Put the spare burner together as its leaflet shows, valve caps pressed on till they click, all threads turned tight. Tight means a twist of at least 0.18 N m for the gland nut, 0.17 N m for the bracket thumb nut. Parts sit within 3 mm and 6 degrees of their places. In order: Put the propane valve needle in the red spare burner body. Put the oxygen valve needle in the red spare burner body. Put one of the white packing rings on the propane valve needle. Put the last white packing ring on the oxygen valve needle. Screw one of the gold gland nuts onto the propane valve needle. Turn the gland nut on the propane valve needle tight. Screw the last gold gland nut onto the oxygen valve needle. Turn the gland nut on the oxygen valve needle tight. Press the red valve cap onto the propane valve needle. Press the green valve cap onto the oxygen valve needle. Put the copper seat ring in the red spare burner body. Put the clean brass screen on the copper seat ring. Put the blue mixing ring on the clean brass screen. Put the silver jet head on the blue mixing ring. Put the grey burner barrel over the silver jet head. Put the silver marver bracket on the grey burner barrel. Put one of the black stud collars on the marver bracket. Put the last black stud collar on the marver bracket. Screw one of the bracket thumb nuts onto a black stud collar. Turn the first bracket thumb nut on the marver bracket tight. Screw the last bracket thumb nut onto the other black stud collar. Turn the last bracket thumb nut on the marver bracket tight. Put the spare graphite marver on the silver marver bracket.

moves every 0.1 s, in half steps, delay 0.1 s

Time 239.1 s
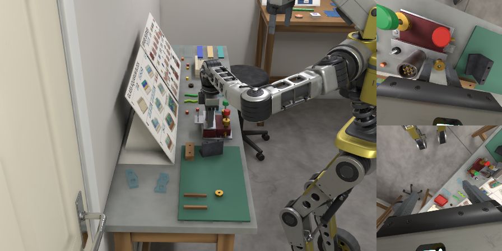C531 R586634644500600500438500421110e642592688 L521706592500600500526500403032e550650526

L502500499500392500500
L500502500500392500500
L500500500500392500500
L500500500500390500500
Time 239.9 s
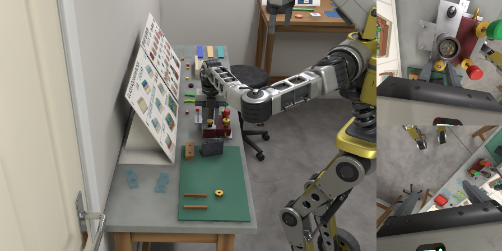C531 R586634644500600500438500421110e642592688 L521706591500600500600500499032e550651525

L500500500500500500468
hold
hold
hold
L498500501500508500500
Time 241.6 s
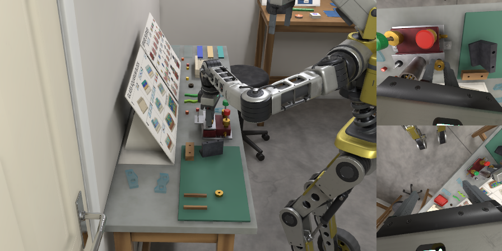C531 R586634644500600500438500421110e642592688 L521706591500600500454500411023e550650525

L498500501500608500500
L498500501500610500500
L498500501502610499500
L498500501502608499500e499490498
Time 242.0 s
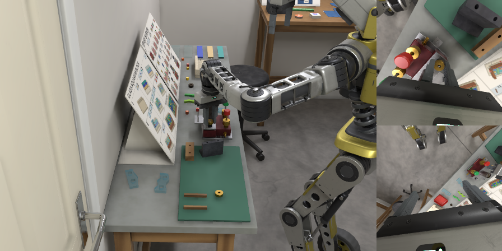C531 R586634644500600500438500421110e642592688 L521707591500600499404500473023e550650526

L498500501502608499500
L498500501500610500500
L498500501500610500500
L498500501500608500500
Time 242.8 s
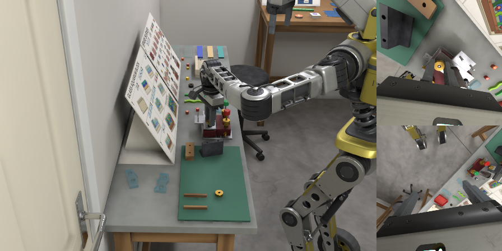C531 R586634644500600500438500421110e642592688 L521707591500600500477500597022e550650526

L498500501502608499500
L498500501501608502500e501494497
L498500501501610502500
L498500501502602499500
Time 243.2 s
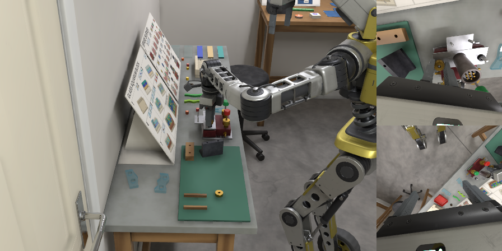C531 R586634644500600500438500421110e641591688 L521707591500600500554500584022e550649526

L498500501500564500500
L498500501500524500500
hold
hold
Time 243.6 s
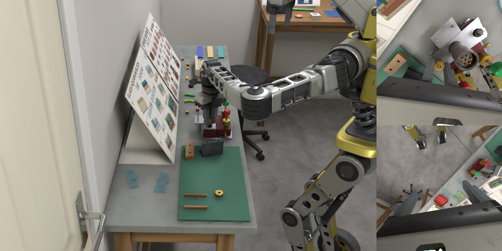C531 R586634644500600500438500421110e641592688 L521707591500600500582500557022e550649526

L498500501500498500510
L498500501500498500509
hold
hold
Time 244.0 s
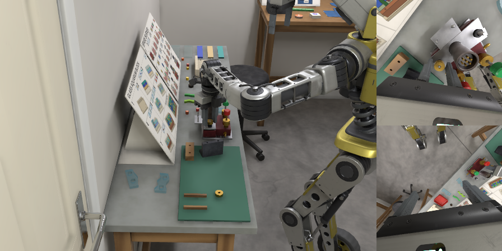C531 R586634644500600500438500421110e641592688 L521707592500600500582500557031e550649526

L502500499500492500500
L502500499500456500500
L500500500500416500500
L500500500500396500500
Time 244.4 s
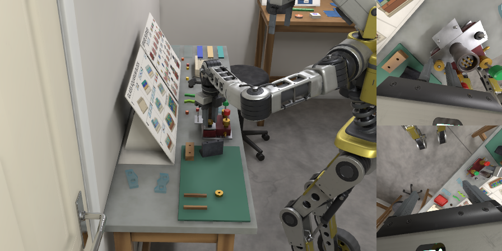C531 R586634644500600500438500421110e641592688 L521707592500600500567500574031e550650526

L500502500500392500500e499494498
L500500500500390500500
L500498500500390500500
L502500499500392500500
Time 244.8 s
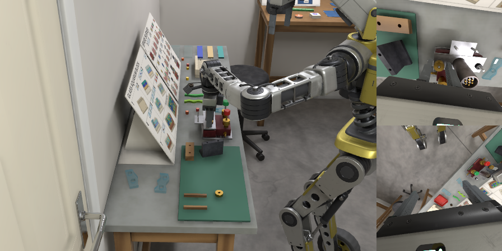C531 R586634644500600500438500421110e642592688 L521706592500600500493500600031e550649525

L500502500500392500500
L498500501500390500500
L500500500500390500500
L500500500500392500500
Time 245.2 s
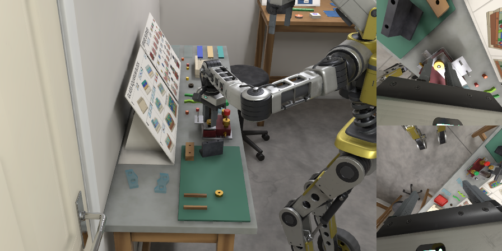C531 R586634644500600500438500421110e642592688 L521707592500600500423500564031e550650525

L500500500500392500500
L500500500499392498500e499498503
L500500500499392498500
L500500500500390500500
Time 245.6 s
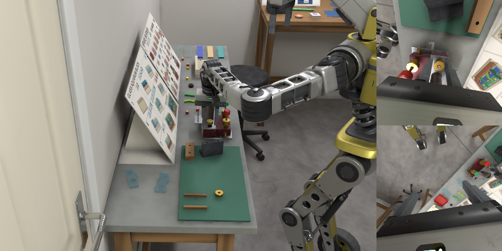C531 R586634644500600500438500421110e642592688 L521707592500600500401500489031e550650526

L500502500500390500500
L500500500500392500500
L500500500500392500500
L500500500500390500500e498492501
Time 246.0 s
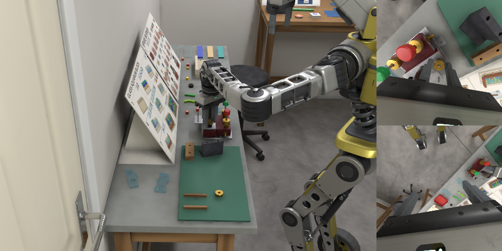C531 R586634644500600500438500421110e642592688 L521707592500600500439500421031e550651525

L500498500500390500500
L500498500500392500500
L502500499500392500500
L500500500500392500500
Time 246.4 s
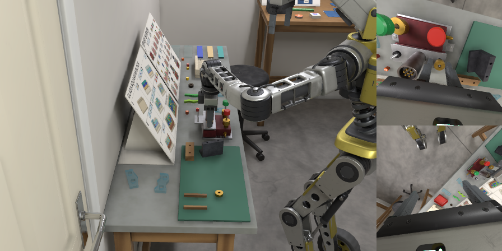C531 R586634644500600500438500421110e642592688 L521707592500600500515500401031e550650525

L500502500500390500500
L500500500500390500500
L500500500500392500500
L500500500500392500500
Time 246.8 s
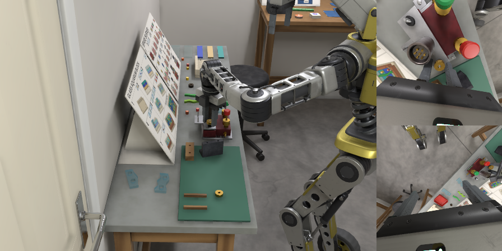C531 R586634644500600500438500421110e642592688 L521707592500600500582500443031e550651526

L500500500500398500500
L500500500500436500500
L500500500500476500500
hold
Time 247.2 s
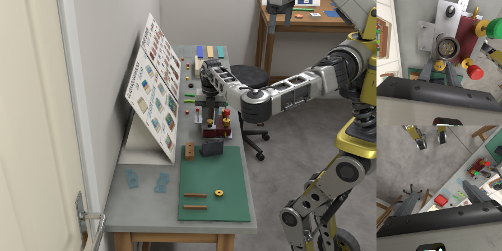C531 R586634644500600500438500421110e642592688 L521707592500600500600500499031e550652526

L500500500500500500468
hold
hold
hold
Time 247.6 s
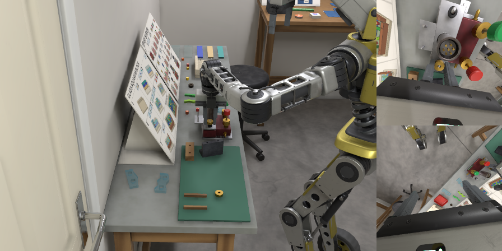C531 R586634644500600500438500421110e642592688 L521707592500600500600500499022e550652526

L498500501500508500500
L498500501500546500500e499490498
L498500501500586500500
L498500501500606500500
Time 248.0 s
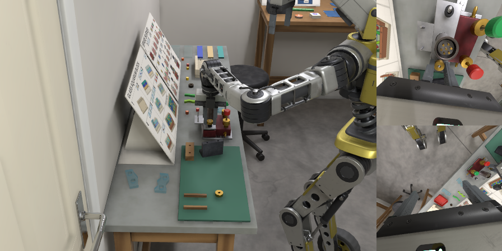C531 R586634644500600500438500421110e642592688 L521707592500600500597500476022e550650526

L498500501502610499500
L498500501502610499500
L498500501500608500500
L498500501501608502500
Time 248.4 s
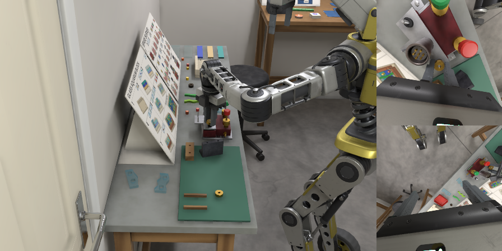C531 R586634644500600500438500421110e642592688 L521707592500600500542500409022e550651526

L498500501500610500500
L498500501500610500500
L498500501502610499500e501494497
L498500501502610499500
